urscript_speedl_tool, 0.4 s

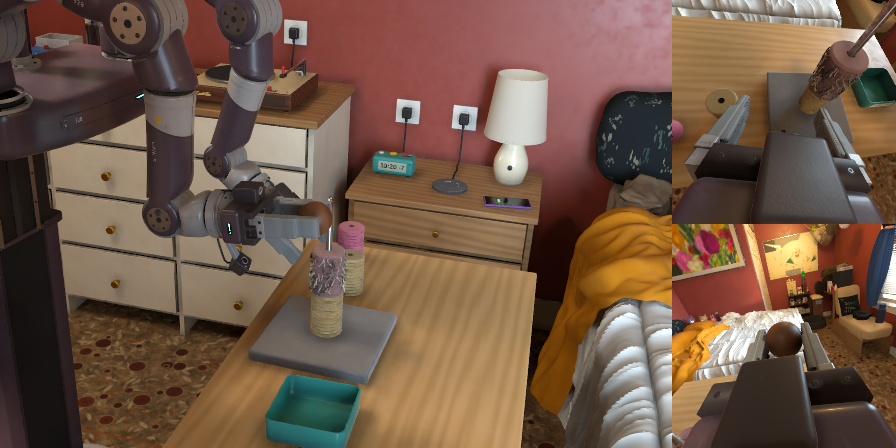R -10 444 991, 95 -11 -30, -30 0 -95, 47. L -26 637 1309, 72 57 -40, -49 0 -87, 94. Base. Camera 776, 2 41 91, 100 -4 0

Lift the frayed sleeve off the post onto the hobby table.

speedl(in_tool([0.000, 0.001, -0.001, 0.00, 0.00, 0.00]), a=5) # right
rq_move(156) # right
speedl(in_tool([0.110, 0.150, 0.094, -0.28, 0.00, 0.20]), a=5) # left
rq_move(0) # left
set_base([0.000, 0.000, 0.000])
